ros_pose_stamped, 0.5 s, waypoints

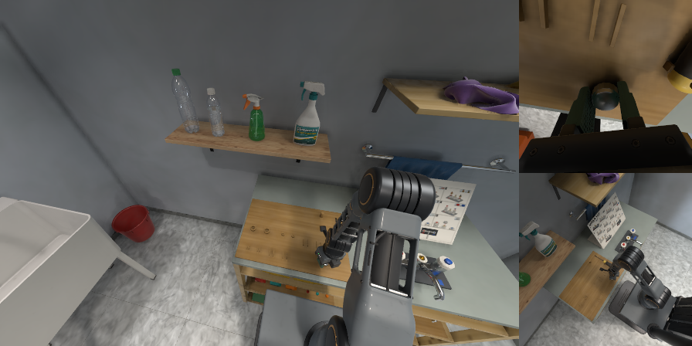R 367 -28 29, -1 0 -100, 44 -90 0, 32. Base. Camera 22 184 808, 72 16 -68, 21 -98 0
pose: {position: {x: 0.3665, y: -0.0278, z: 0.0290}, orientation: {x: 0.975, y: 0.224, z: -0.003, w: 0.000}}
gripper: {position: 0.0322}
base: {forward: 0.0000, left: 0.0000, turn_left: 0.000}

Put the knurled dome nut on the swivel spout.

pose: {position: {x: 0.3786, y: -0.0958, z: 0.0905}, orientation: {x: 0.912, y: 0.411, z: -0.001, w: 0.000}}
gripper: {position: 0.0229}
